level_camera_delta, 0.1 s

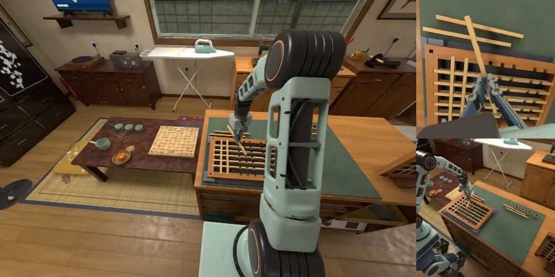R 172 597 538, 8 100 4, 94 -9 33, 9. Base. Head 5 48. Camera 695, 0 74 67, 100 0 0

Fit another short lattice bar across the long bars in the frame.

R503501444498528506491 B500500500 E500500
